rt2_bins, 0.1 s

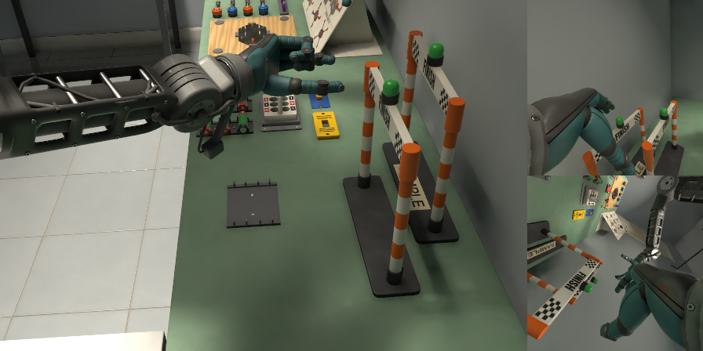R 390 -217 374, 99 -1 -12, 1 100 0, 44, tips 15 6 124, 15 87 125, 6 44 74, -10 40 66. L 509 54 380, 3 -53 -85, -81 48 -33, 96, tips 15 12 123, 21 -106 124, 4 -106 125, -13 -107 122. Camera 285 -943 757, 0 79 -61, 100 -4 -5

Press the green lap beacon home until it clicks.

1 128 128 128 128 128 128 138 128 128 128 128 128 128 128 128 128 128 128 128 128 128 128 128 128 128 0 128 128 128 128 128 128 128 128 128 128 128 128
